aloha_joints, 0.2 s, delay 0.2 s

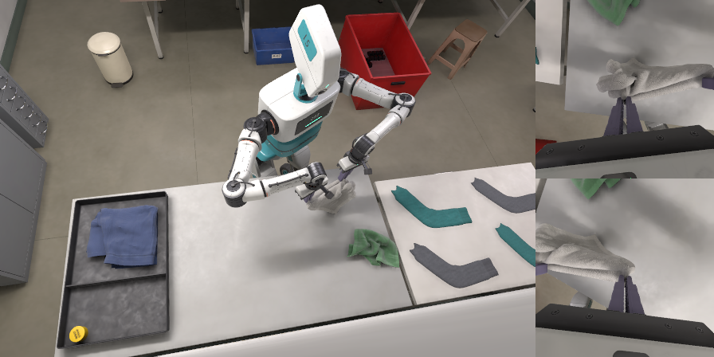R joints 102 54 -88 123 103 -93 75, 368 -195 163, 1 6 -100, -9 -99 -6, 4. L joints 101 18 -88 103 -78 89 -105, 387 4 163, -1 -7 -100, -17 -98 7, 7. Torso joints 320. Base. Camera 637 -738 1429, -32 33 -89, 62 78 7
[1.759, 0.318, -1.534, 1.794, -1.356, 1.552, -1.830, 0.06, 1.779, 0.950, -1.534, 2.146, 1.796, -1.618, 1.305, 0.03, 0.320, 0.000, 0.000, 0.000]

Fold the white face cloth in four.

[1.820, 0.388, -1.473, 1.746, -1.276, 1.625, -1.832, 0.06, 1.849, 0.848, -1.485, 2.001, 1.886, -1.668, 1.250, 0.00, 0.321, 0.000, 0.000, 0.000]
